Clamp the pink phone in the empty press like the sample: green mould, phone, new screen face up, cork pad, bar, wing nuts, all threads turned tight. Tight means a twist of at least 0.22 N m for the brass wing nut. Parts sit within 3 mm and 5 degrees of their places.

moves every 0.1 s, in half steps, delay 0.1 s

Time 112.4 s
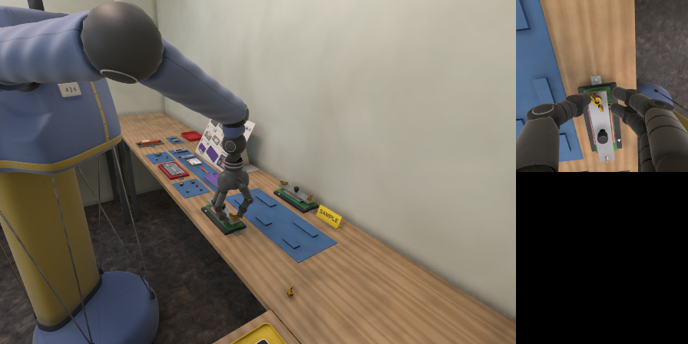C524 R481639462499600500409499458035t500469678i515526678m485526678e441503374

R469498478499494498500t500502499e485492477
R461498495500492500500t500503499
R459498507500494500500t500505499
R464498521500494500500t500505499
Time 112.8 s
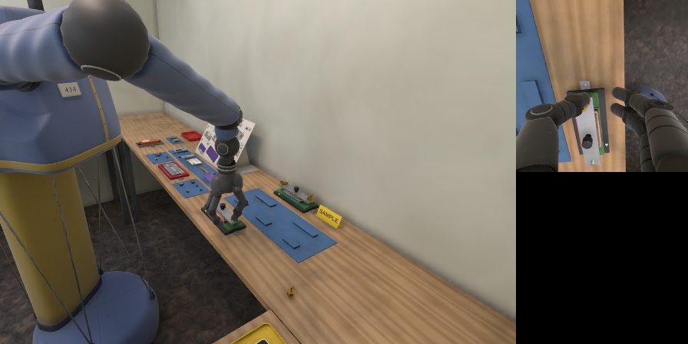C524 R475639458500600500412500453036t500468677i515526678m485526678e438502370

R476498533500492500500t500505499
R490498540499492503500t500503499
R503500541499494503500t500501499
R519498536500494500500
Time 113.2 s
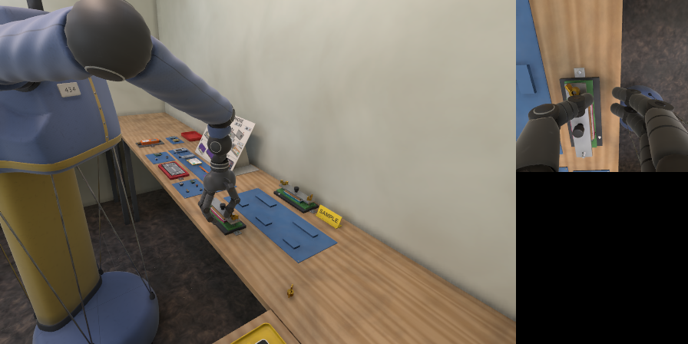C524 R471639462500600500414500450029t500475676i515526678m485526678e440502373

R531498525500492500500t500498500
R537498512500492500500t500496501
R539498498500492500500t500495502
R534498483499494498500t500494502
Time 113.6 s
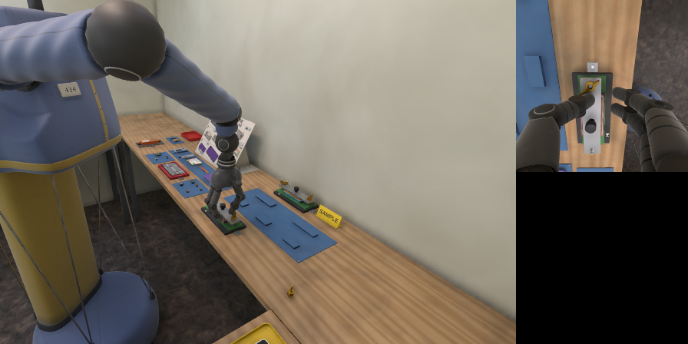C524 R477639468499600500417499445028t500476675i515526678m485526678e444502379

R526498471501494497500
R514498462502494499500t500497501e485496474
R500496460500494500500e483494470
R483496466499494498500e484492475
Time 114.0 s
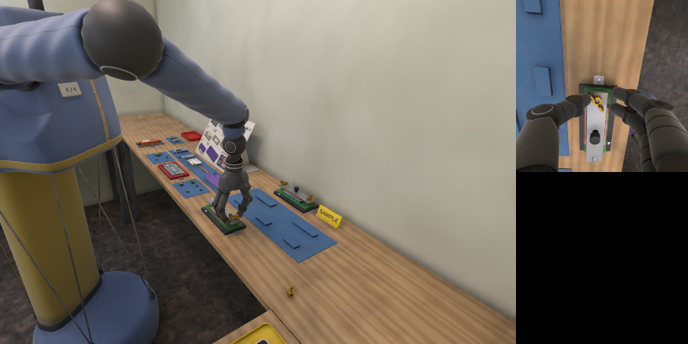C524 R482639461500600501419500441035t500469677i515526678m485526678e441501375

R471498474500494500500e482496473
R462498486500494500500t500503499e487502480
R460498497498494501500t500504499
R464500514498494501500t500505499
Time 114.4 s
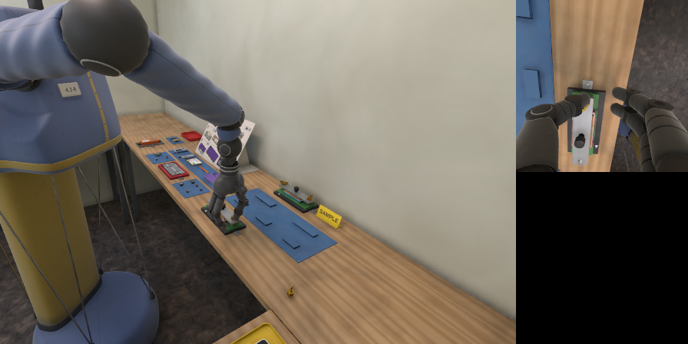C524 R476639456500600500422500437036t500468677i515526678m485526678e438500371

R470500527500492500500t500505499
R482498538500492500500t500504499
R496498541500492500500
R512498540500494500500
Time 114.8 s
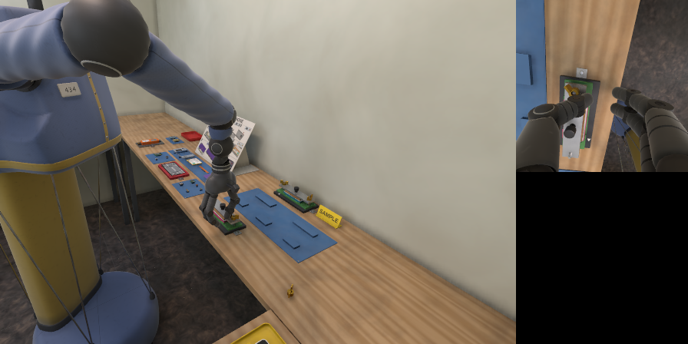C524 R471639461500600500425500434029t500475676i515526678m485526678e440500374

R525498534500494500500t500498501
R535498520500492500500t500496501
R539498505500492500500t500495501
R536498489500494500500t500495501
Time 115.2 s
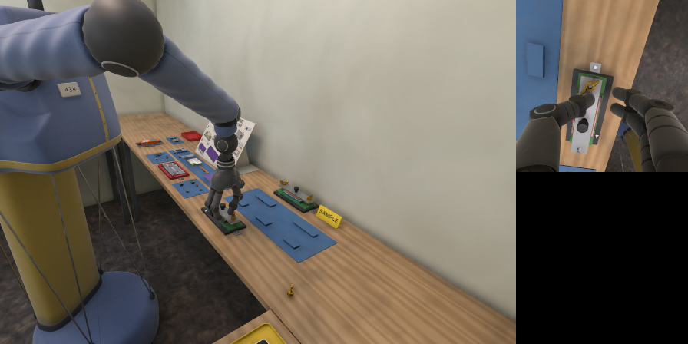C524 R477639467500600500429500430028t500476676i515526678m485526678e443501379

R531498478500494500500t500495501
R521498467500494500500e490494480
R506498462500494500500e485494474
R489498462499494498500e482496469
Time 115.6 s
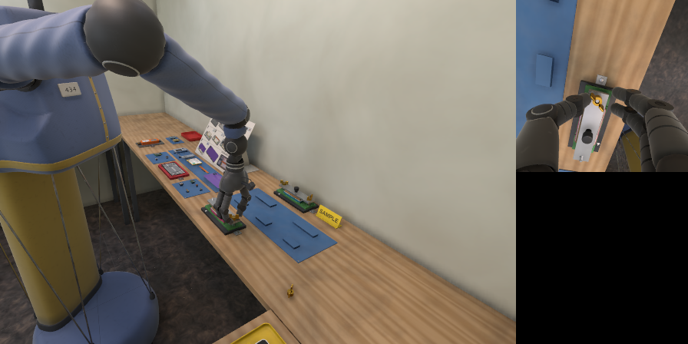C524 R483640461499600500432500426035t500469677i515526678m485526678e442500377

R476498468499494498500t500502500e481500467
R467496479500494500500t500503500e484496475
R463498491500494500500t500505499
R462498508500494500500t500505499
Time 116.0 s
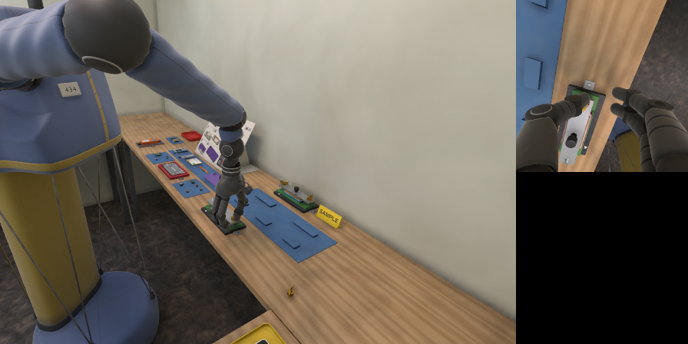C524 R478640455500600500436500423035t500468678i515526678m485526678e438498371

R467498522500494500500t500505499
R477498534498492501500
R489498541498492501500
R504498543500492500500
